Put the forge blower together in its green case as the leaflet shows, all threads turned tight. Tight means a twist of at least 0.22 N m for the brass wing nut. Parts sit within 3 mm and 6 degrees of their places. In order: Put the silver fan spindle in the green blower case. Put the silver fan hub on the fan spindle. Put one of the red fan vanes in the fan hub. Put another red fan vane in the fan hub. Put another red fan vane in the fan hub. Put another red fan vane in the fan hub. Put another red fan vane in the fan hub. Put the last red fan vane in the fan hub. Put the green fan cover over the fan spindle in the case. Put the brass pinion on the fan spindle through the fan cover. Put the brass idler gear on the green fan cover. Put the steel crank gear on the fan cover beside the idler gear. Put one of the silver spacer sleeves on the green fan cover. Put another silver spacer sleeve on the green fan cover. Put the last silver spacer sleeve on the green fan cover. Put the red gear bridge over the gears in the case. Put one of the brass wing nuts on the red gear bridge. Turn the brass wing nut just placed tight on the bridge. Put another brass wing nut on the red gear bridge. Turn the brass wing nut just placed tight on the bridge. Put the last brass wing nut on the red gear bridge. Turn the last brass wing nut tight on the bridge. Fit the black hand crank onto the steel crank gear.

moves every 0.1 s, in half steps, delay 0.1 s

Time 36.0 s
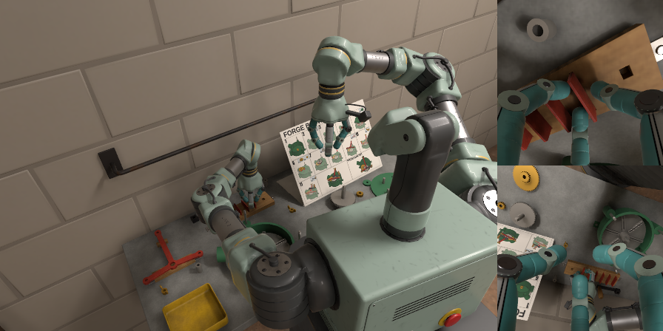C536 R546619435500600500406500467031t500476647i520512647m480512647e610582451 L485707482496600506585500553024t500520646i517490647m483490647e466642411

Lt500495500i496503500m504503500
Lt500495500i496503500m504503500
Lt500495500i496503500m505502500
Lt500495500i495502500m505502500
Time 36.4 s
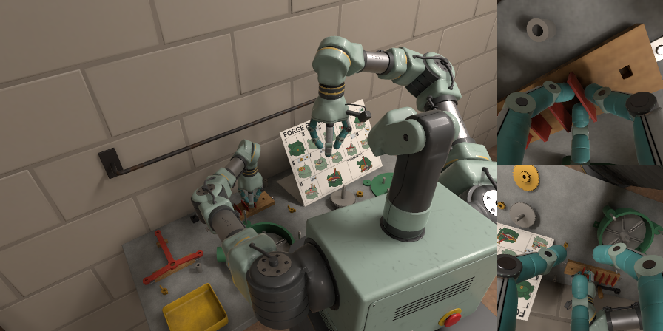C536 R546619435500600500406500467031t500476647i520512647m480512647e610582451 L486707482496600506585500553012t500513647i513493647m488493647e466642411

Lt500501500i495503500m505503500
Li500500499m505504499
Lt500497499i498502499m502502499
Lt500491496i492505495m508505494
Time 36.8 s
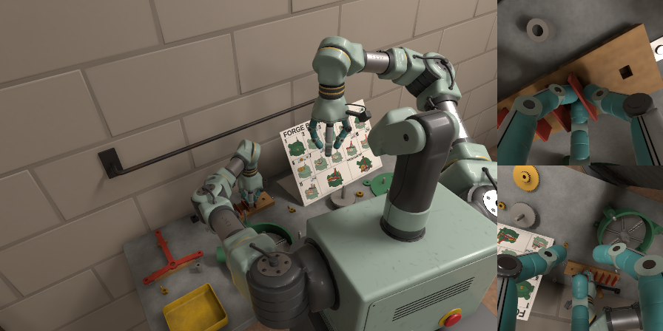C536 R546618435500600500406500467031t500476647i520512647m480512647e610582451 L486707482496600506585500553006t500513647i509495647m493495648e466642411

Lt500486493i485509491m513509490
Lt500484491i483511488m517511487
L501490496t500485492i484510489m515511489
L499484496
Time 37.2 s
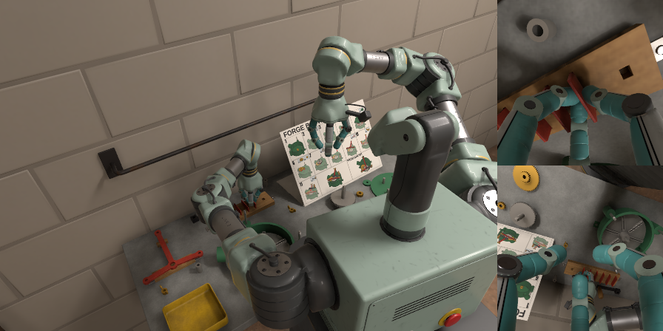C536 R546619435500600500406500467031t500476647i520512647m480512647e610582451 L485707482496600506585500553001t500511646i506496646m495496646e466642411

L499476498i485510490
L499472498i485510489
L501468497
L499468498e503492503
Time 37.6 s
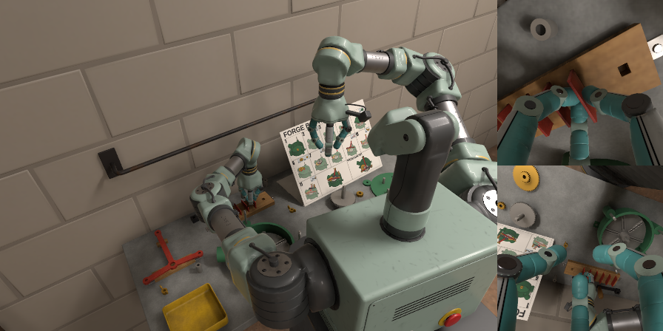C536 R546619435500600500406500467031t500476647i520512647m480512647e610582451 L485705482496600506585500553000t500510646i506496645m495496646e465641411

L501476497
hold
hold
hold
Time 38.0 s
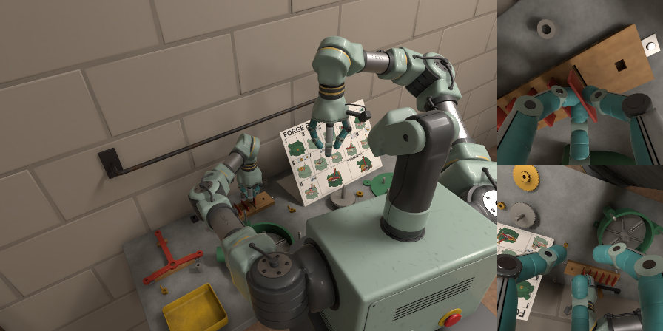C536 R546619435500600500406500467031t500476647i520512647m480512647e610582451 L485701482496600506585500553000t500510646i506496645m495496646e465639411

hold
L504484486500502500500
L510472472500506500500
L521458447502512499500i484510488m514510490
L530450423501518497500
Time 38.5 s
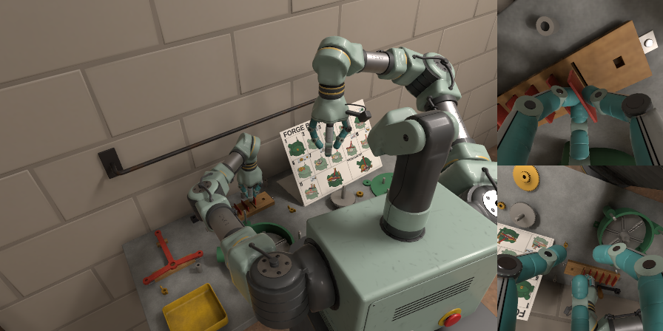C536 R546619435500600500406500467031t500476647i520512647m480512647e610582451 L486699480496600506585500552000t500510646i506496645m495496646e463639410

L540446401501524497500
L546444385499530498500i485510490m515510489
L550444378499534498500
L550446373499536496500e447488458
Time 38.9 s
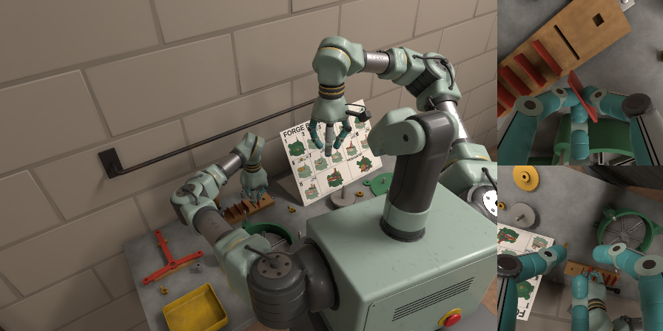C536 R546618435500600500406500467031t500476647i520512647m480512647e610582451 L491692468497600508591499542000t500510646i506496645m495496646e453636405

L548452374501536496500
L543458376501534497500
L534472387499530498500
L522486403499526498500
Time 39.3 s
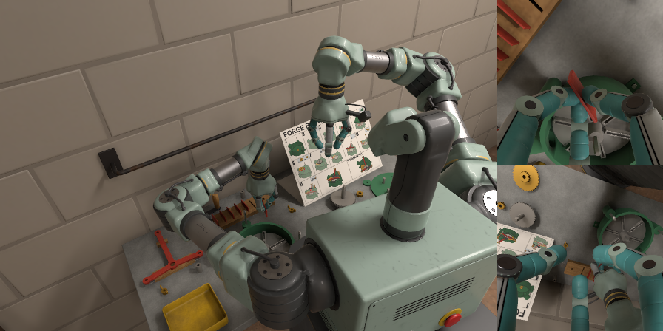C536 R546618435500600500406500467031t500476647i520512647m480512647e610582451 L499684448501600509597497524000t500510646i506496646m495496646e445634398

L504510427499520498500
L489532451499518498500
L475554472499516498500
L468566485499516498500
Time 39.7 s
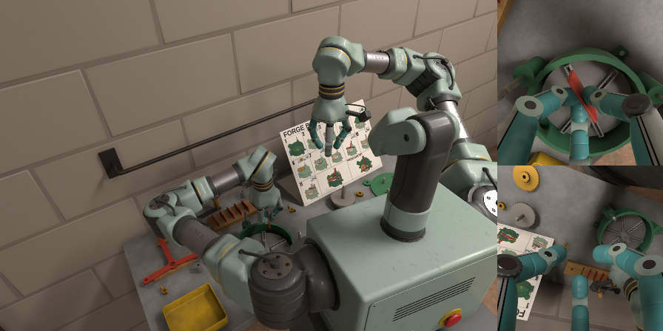C536 R546618435500600500406500467031t500476647i520512647m480512647e610582451 L501684435502600510599497511000t500510646i506496646m495496646e440634393

L472564492500512500500
L482552495500508500500
L492532496
L497514499502502499500
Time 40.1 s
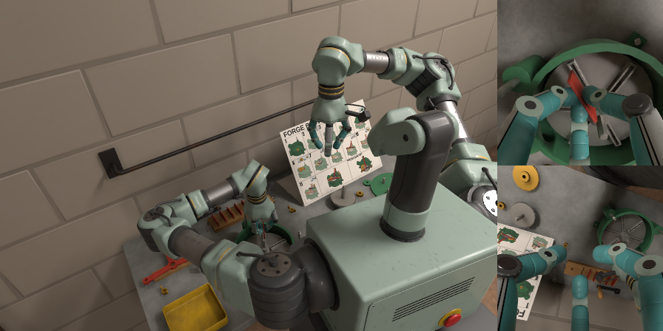C536 R546619435500600500406500467031t500476647i520512647m480512647e610582451 L496694434504600509600496504000t500510646i506496646m495496646e437640388

hold
Lt500486493m516511488
hold
Lm515510489
